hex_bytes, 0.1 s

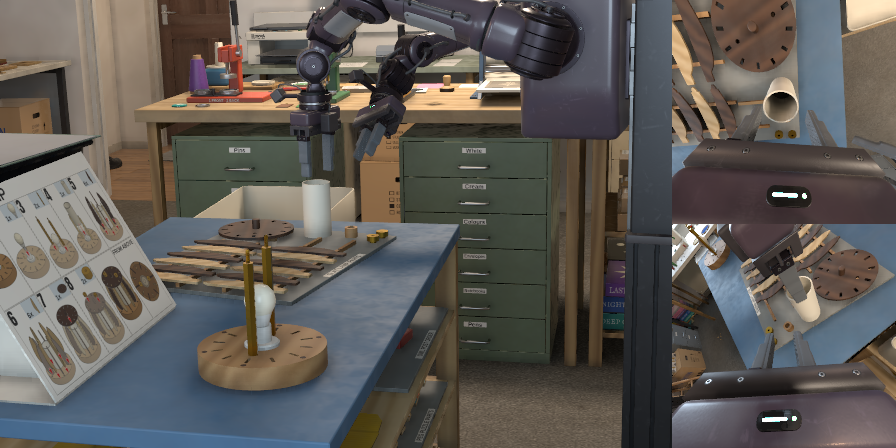R 45 409 2296, -36 65 -67, -63 36 69, 27. L -53 427 2229, 0 100 0, 58 0 81, 63. Base. Camera 574, -1 24 97, 100 4 0

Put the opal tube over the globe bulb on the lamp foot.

800800800800800800C0D80B7FD80580080080047C800800800
